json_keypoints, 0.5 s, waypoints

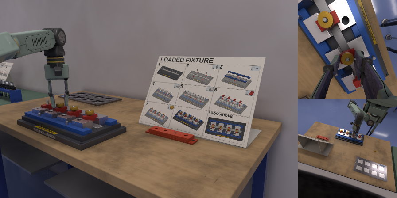R 524 -176 960, 0 0 -100, -92 40 0, 35. Base. Camera 95 -1038 1164, 72 66 -22, 67 -74 -2
{"arm": {"points": [524.6, -175.0, 1079.5, 549.3, -186.4, 959.5, 498.8, -164.7, 959.6]}, "base": [0.0, 0.0, 0.000]}

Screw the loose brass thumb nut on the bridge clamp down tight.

{"arm": {"points": [524.0, -175.9, 1079.9, 546.5, -157.3, 959.9, 501.5, -194.3, 959.8]}, "base": [0.1, -0.1, 0.000]}
